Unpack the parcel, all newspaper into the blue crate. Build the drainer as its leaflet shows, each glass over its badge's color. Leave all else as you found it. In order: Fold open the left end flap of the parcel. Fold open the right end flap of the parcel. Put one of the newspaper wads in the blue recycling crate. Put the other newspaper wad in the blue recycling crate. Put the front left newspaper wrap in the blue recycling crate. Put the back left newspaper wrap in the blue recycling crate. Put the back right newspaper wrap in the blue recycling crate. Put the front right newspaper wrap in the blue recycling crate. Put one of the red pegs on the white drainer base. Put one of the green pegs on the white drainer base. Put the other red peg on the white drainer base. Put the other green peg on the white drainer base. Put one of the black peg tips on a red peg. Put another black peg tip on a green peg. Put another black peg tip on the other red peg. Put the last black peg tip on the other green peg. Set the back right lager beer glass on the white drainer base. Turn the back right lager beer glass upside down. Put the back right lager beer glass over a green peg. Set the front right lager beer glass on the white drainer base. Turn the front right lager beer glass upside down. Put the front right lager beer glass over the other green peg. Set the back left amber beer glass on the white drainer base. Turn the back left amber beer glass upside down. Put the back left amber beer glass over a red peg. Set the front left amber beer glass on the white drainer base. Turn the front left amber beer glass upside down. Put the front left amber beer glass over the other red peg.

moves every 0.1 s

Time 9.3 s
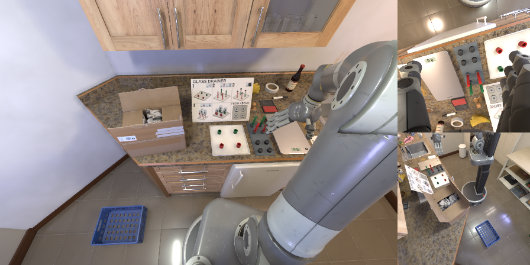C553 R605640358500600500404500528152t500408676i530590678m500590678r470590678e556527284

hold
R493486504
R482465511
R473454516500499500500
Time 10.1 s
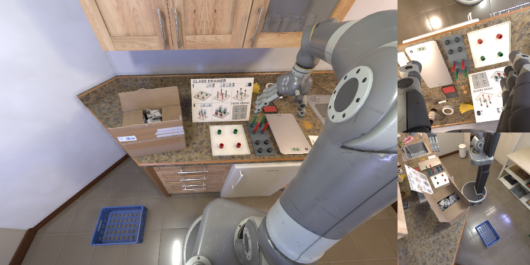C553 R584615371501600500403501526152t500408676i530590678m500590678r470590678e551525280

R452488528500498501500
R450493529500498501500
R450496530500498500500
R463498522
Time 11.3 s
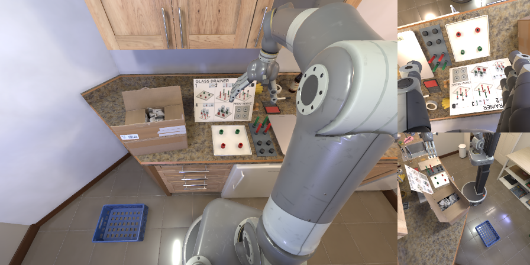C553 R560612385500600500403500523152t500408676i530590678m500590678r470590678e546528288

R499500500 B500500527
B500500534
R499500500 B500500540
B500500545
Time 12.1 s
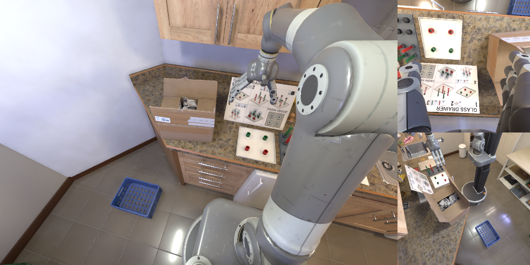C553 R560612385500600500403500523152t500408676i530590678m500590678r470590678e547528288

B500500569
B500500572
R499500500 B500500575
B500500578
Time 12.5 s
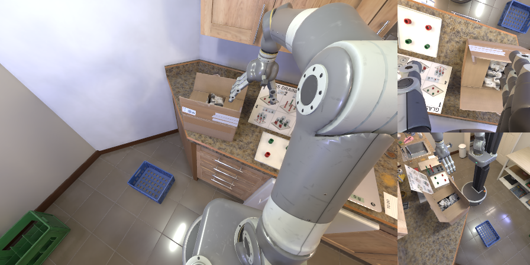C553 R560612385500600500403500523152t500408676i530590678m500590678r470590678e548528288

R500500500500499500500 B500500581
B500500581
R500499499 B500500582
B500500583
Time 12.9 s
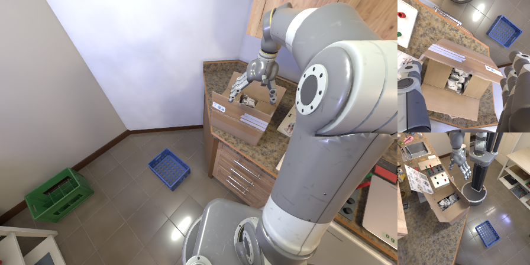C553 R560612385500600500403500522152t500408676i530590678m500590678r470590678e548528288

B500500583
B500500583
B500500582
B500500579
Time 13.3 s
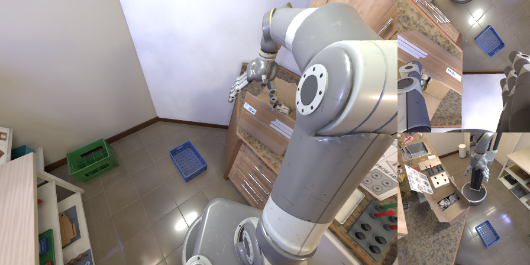C553 R560612385500600500403500522152t500408676i530590678m500590678r470590678e548528288

B500500576
B500500574
B500500572
B500500567
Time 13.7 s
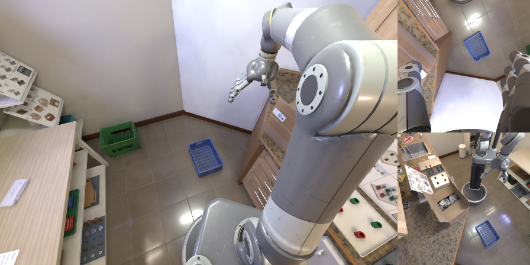C553 R560612385500600500403500522152t500408676i530590678m500590678r470590678e548528288

R501500500 B500500562
B500500558
B500500554
B500500548
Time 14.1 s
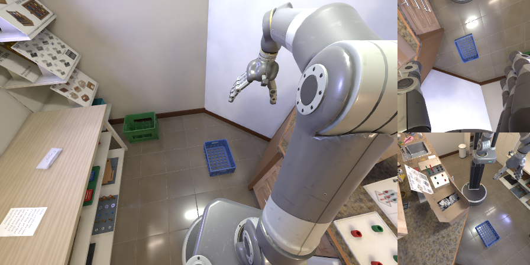C553 R560612385500600500403500522152t500408676i530590678m500590678r470590678e547528288

B500500542
B500500536
B500500530
R501500500 B500500524
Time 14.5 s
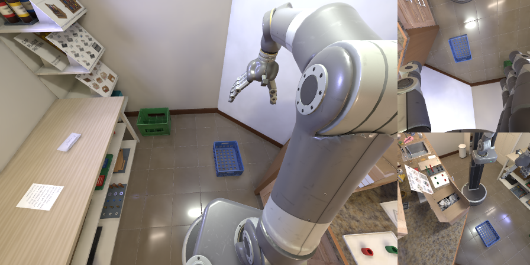C553 R560612385500600500403500522152t500408676i530590678m500590678r470590678e547528288

B500500517
R502500499500501500500 B500500511
hold
B506500500
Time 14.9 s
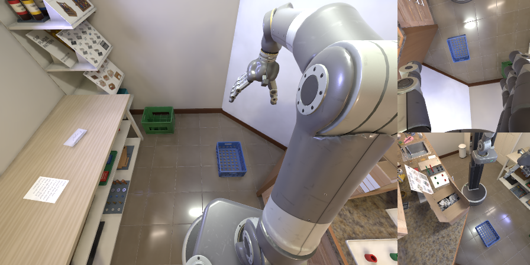C553 R561612385501600500403501523152t500408676i530590678m500590678r470590678e546528288

B517500499
B530500500
B541500500
B549500499
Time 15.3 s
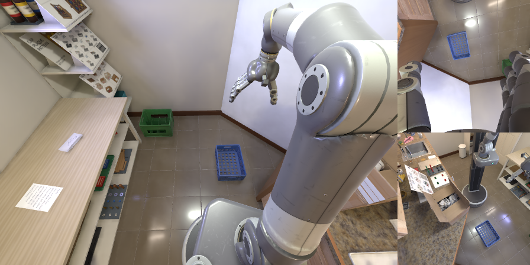C553 R560612385500600500403500523152t500408676i530590678m500590678r470590678e546528285

B556500499
B561500500
B563500500
B563500500
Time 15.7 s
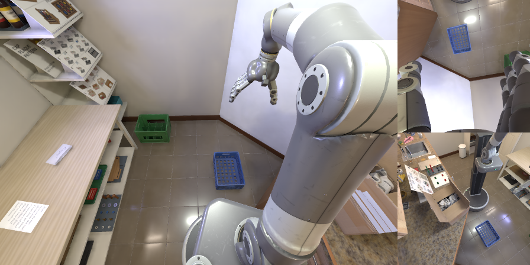C553 R560612384500600500403500523152t500408676i530590678m500590678r470590678e545528284

B560500500
B555500500
B547500500
B538500500
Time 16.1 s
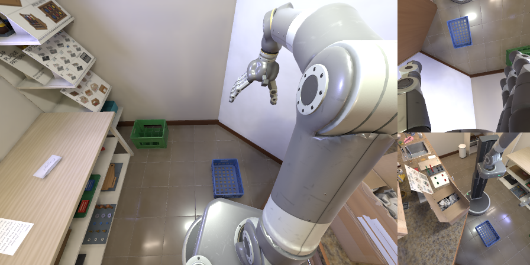C553 R560612384500600500403500523152t500408676i530590678m500590678r470590678e545528285

B527500500
B515500500
B505500498
B500500493
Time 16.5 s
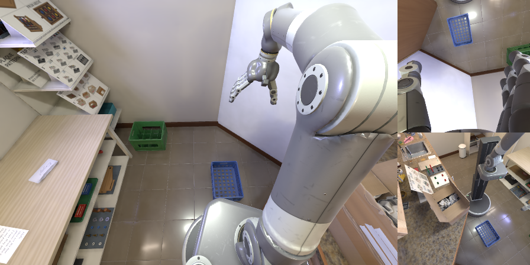C553 R560612385500600500403500523152t500408676i530590678m500590678r470590678e546528288

B499500485
B499500476
R502501501 B500500468
B500500461
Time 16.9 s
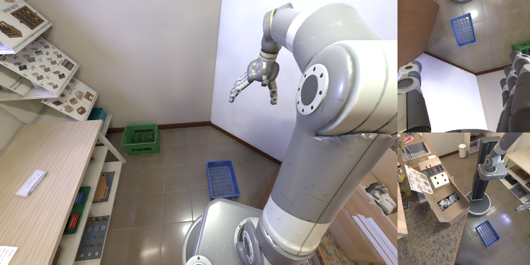C553 R561612385501600500403501523152t500408676i530590678m500590678r470590678e546528288

B500500454
B500500447
R501499500 B500500441
B500500435
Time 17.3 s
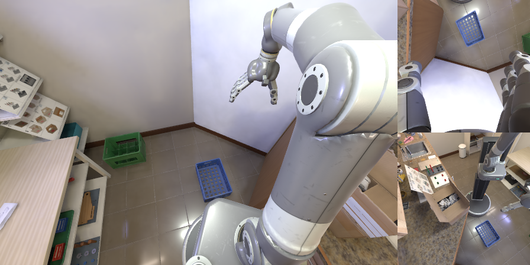C553 R561612385500600500403500523152t500408676i530590678m500590678r470590678e545528288

R501500499 B500500430
B500500427
B500500423
B500500421
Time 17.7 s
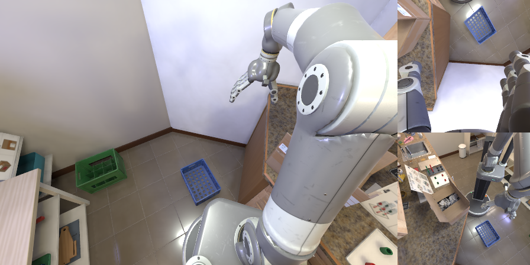C553 R561612384500600500403500523152t500408676i530590678m500590678r470590678e545528288

B500500420
B500500419
B500500419
R501500500 B500500421
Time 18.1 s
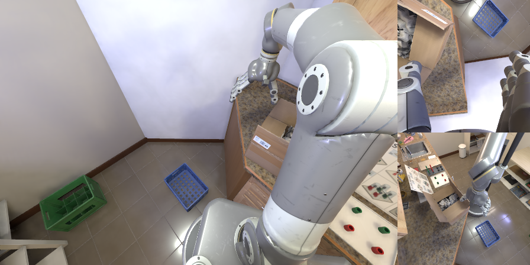C553 R561612384500600500403500523152t500408676i530590678m500590678r470590678e545528288

B500500423
B500500425
B500500429
B500500434
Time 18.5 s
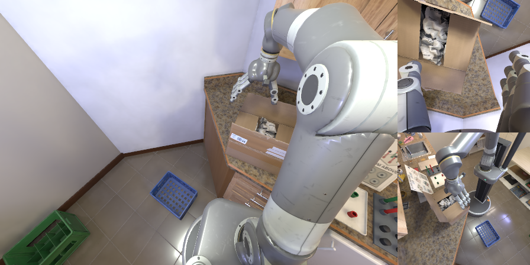C553 R561612385500600500403500523152t500408676i530590678m500590678r470590678e545528288

R499500500 B500500440
B500500445
B500500452
R499499500 B500500459
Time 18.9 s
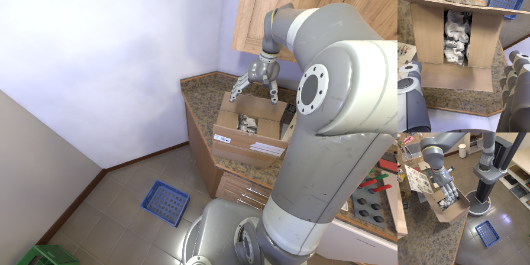C553 R561612385500600500403500523152t500408676i530590678m500590678r470590678e545528288

B500500466
B500500474
B500500483
R499500500 B500500491
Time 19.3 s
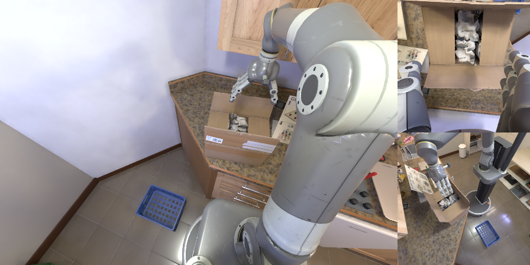C553 R561612385500600500403500523152t500408676i530590678m500590678r470590678e546528288

hold
hold
hold
hold
Rt500507503i500496502m500496502r500496502
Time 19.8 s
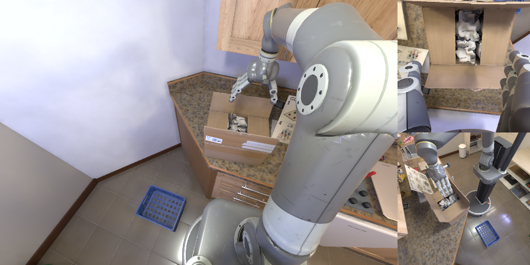C553 R561612385500600500403500523152t500408676i530590678m500590678r470590678e546528288

Rt500536512i500481508m500481508r500481508
Rt500577511i500454512m500454512r500454512
Rt500611494i500439510m500439510r500439510
Rt500611472i500444504m500444504r500444504
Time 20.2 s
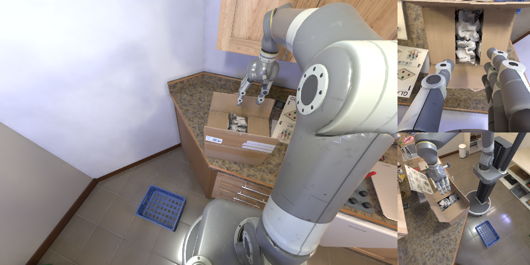C553 R561612385500600500403500523032t500487687i530542691m500542691r470542691e546528288

Rt500578469
Ri500483499m500483499r500483499
Rt500520487i500492499m500490499r500492499
Rt500510492i500491491m500473490r500491491
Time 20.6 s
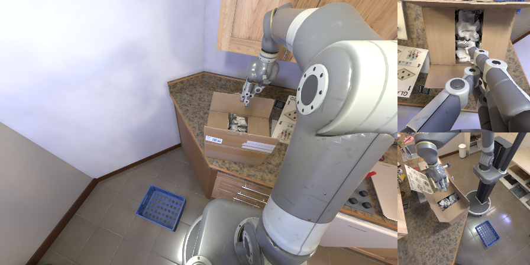C553 R561612385500600500403500523000t500524674i530516689m500540691r470516689e546528288

Rt500493498i500491471m500470471r500491471
Rt500482500i500498451m500475449r500498451
Rt500478501i500506457m500481448r500506457
Rt500475506i500510472m500480457r500510472
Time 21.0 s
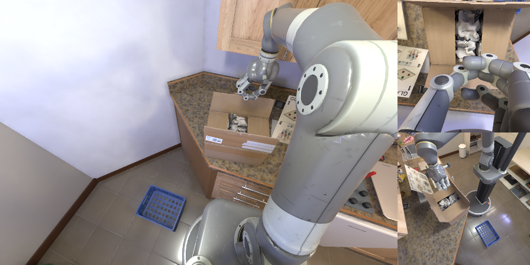C553 R561612385500600500403500523000t500510672i530509640m500524650r470509640e546528288

R501500500t500483505m500484472
Rt500491502i500504495r500504495
Rt500496501m500499497
R496511500
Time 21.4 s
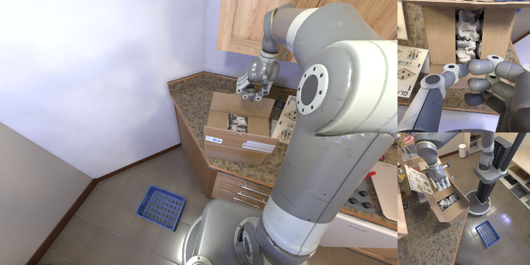C553 R561612385500600500403500523000t500499675i530514633m500517634r470514633e546528288

R489531499
R484545499500499500500t500500501m500499499
R483549500t500501501m500499499
R483548499500499500500m500499499
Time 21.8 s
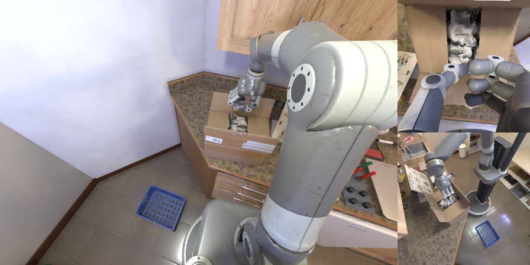C553 R554632384500600499403501522000t500499676i530514633m500516633r470514633e545530291

R483548499
R483548499501498501500t500501500m500498500
R484548499
R487544499m500499500
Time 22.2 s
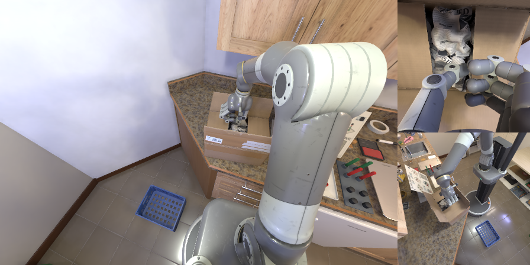C553 R546653384500600499402500521000t500500676i530514633m500514633r470514633e543533299

R491540500
R495537500
R498534500e495510515
R496528500
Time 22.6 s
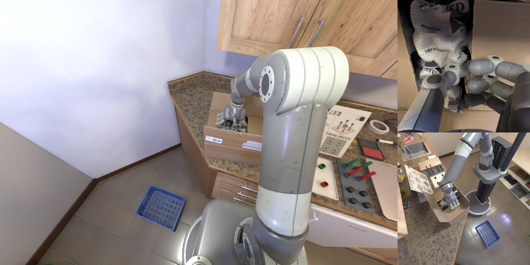C553 R544669384500600499402500521000t500500676i530514633m500514633r470514633e541538306

R490520502
R486507503
R485493503
R486478502
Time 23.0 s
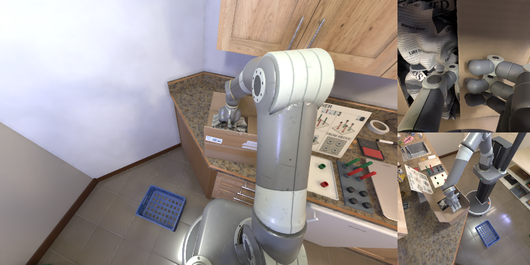C553 R538670385500600500402500521000t500499676i530514633m500514633r470514633e539540309

R488466502
R487462502t500501500
R484462504
R479466505
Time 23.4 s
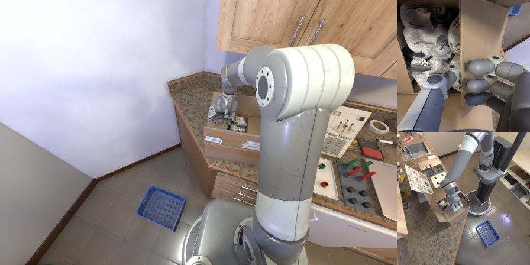C553 R532654387500600500402499520000t500499676i530514633m500514633r470514633e538535302

R473470506t500501500
R468476507
R464481507t500502500
R462488508
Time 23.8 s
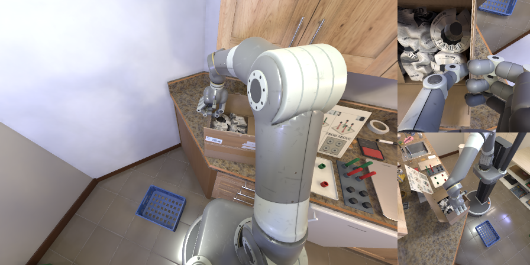C553 R517644390500600500402500521000t500500676i530514633m500514633r470514633e534535300

R461495508t500501499
R461502508t500501499
R460508508e480512511
R473498506
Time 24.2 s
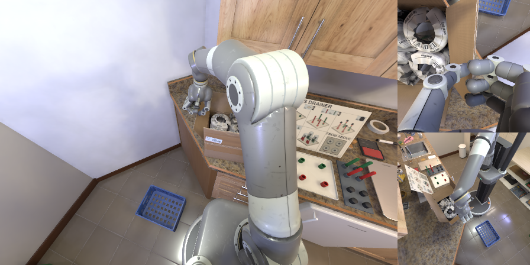C553 R500645393500600499402500520000t500501676i530514633m500514633r470514633e527539304

R496474501t500499500
R517464496501510500500
R530474493501527500500
R530489494500535500500
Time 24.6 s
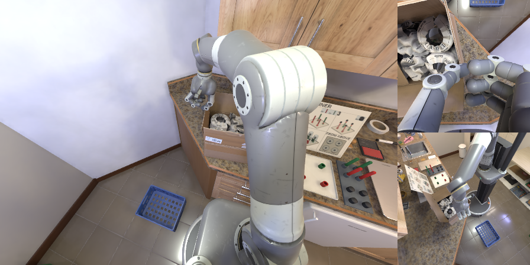C553 R508633392500600501411500546000t500500676i530514633m500514633r470514633e528536300

R524499496499533500500
R521502496499529500500
R521503495500527500500
R521503495500527500500
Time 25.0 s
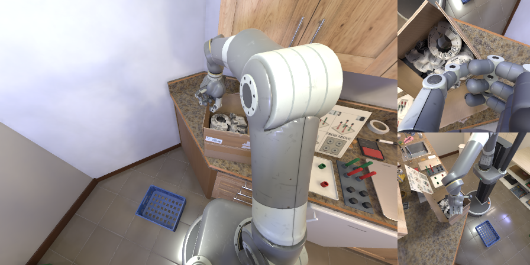C553 R517634390500600500440500580000t500500676i530514633m500514633r470514633e530534297

R521503495500527500500
R521502496500527500500
R520502495500527500500
R520503496500527500500
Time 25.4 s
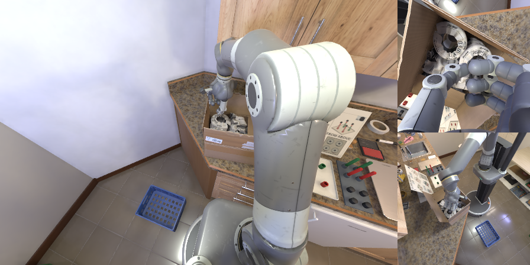C553 R526635388500600500479500598000t500500676i530514633m500514633r470514633e531532295

R520504496500527500500
R520504496500527500500
R521504495500527500500e497499499
R516503497500521499500e496500499
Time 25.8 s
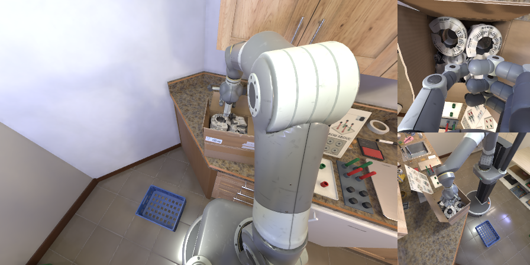C553 R535637386500600500520500598000t500500676i530514633m500514633r470514633e531532294

R506501499500509499500
hold
R500500500500500500500
hold
R505502499500506500500
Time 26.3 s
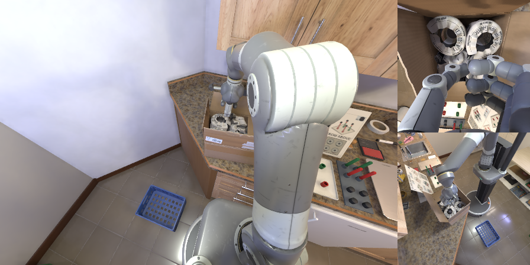C553 R536637386500600500524500597000t500500676i530514633m500514633r470514633e531532294

R512506497500517500500
R517509496500525500500
R518509496500527500500
R518510496500527500500
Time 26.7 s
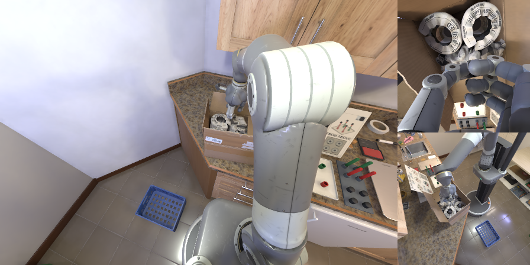C553 R543640385500600500555500584000t500500676i530514633m500514633r470514633e531532294

R516512496500528500500
R516512497500527500500
R517513497500527500500
R517513496500527500500
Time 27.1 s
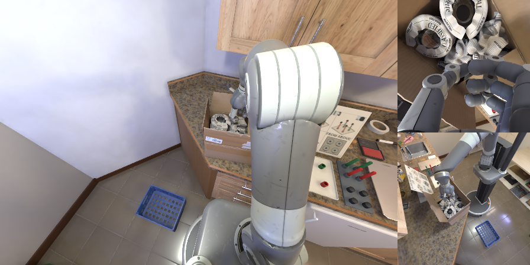C553 R550646383500600500585500553000t500500676i530514633m500514633r470514633e530534297

R516513496500527500500
R516513496500527500500
R516514497500527499500e492506508
R518518497500529499500e490508511
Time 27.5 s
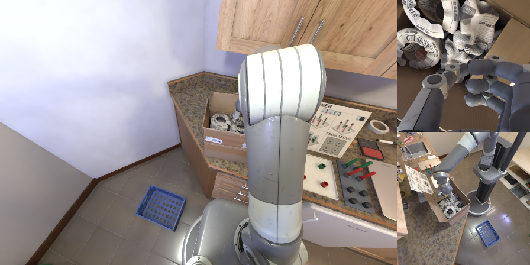C553 R557652382500600500599500514000t500500676i530514633m500514633r470514633e528536300

R518524496501531500500e492510514
R515530497501524500500
R509533498500511500500
R505532498500503500500
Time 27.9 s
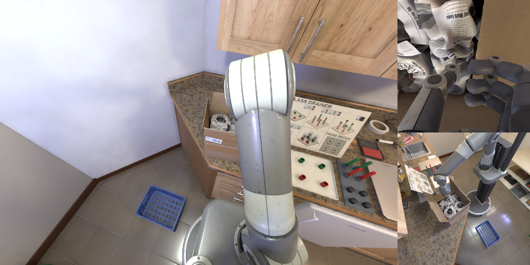C553 R563665380500600500598500480000t500500676i530514633m500514633r470514633e525541308

R506528499
R511517498
R517504496
R517487496
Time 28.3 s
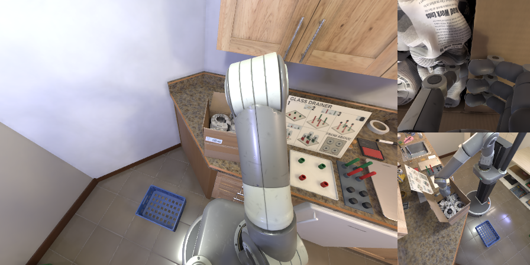C553 R568673379500600500598500480000t500500676i530514633m500514633r470514633e528544312

R513469496
R511460497
R514459497
R520463496
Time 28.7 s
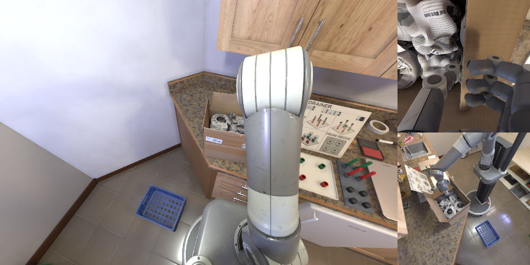C553 R574657378500600501598500480000t500500676i530514633m500514633r470514633e531538304

R527467495
R532473493
R537479492
R540486492
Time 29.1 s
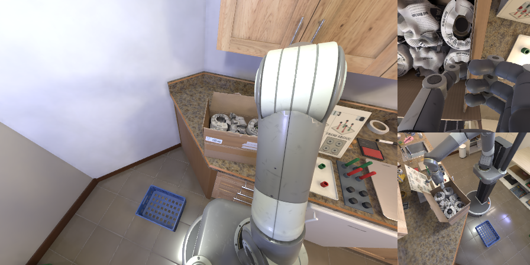C553 R588645375500600500598500480000t500500676i530514633m500514633r470514633e537535301

R541493492t500501500
R541501492
R541507492
R528498494
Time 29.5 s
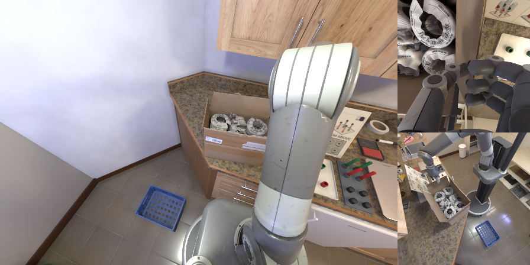C553 R606645372499600500598501480000t500500676i530514633m500514633r470514633e545537305

R506475499
R484465503
R471473506500500499500e485492486
R463489510
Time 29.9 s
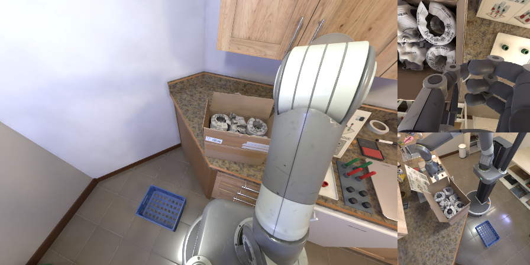C553 R603633373500600501598500480000t500501676i530514633m500514633r470514633e543534300

R457500512t500499500
R453504512
R451504512
R451505513
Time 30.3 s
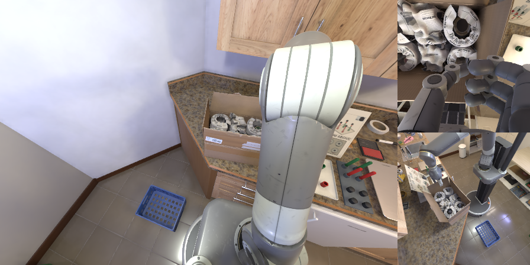C553 R582634378500600500598500480000t500500676i530514633m500514633r470514633e536533297

R453505513
R454505512
R453505512
R463504509
